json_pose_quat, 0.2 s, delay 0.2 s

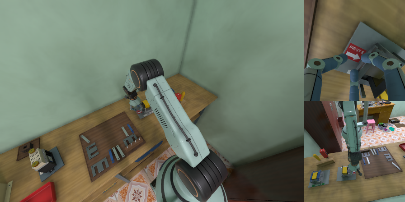R 566 -60 62, 0 -14 -99, -8 -99 14, 32, tips 0 -24 147, 21 12 147, -21 12 147. Base. Camera 34 164 768, 55 -39 -73, -58 -82 0
{"arm": {"position": [0.566, -0.060, 0.062], "rotation": [0.071, 0.997, -0.038, 0.001], "gripper": 0.032, "thumb": [0.000, -0.024, 0.147], "index": [0.021, 0.012, 0.147], "middle": [-0.021, 0.012, 0.147]}, "base": [0.000, 0.000, 0.000]}

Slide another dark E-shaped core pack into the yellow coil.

{"arm": {"position": [0.564, -0.078, 0.064]}}
